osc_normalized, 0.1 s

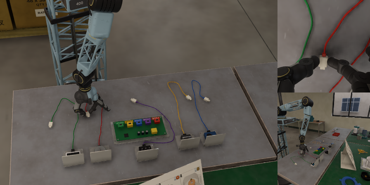R 469 -163 34, 2 -1 -100, 0 100 -1, 15, tips 0 -21 175, 30 96 176, 0 17 176, -30 107 171. Camera 1680 -547 1569, -59 33 -74, 45 89 4

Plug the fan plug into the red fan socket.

[0.036, 0.054, 0.075, 0.003, -0.001, 0.031, 1.00, 0.000, 0.009, -0.001, 0.000, 0.000, 0.000, 0.000, 0.000, 0.000, 0.000, 0.000, 0.000]
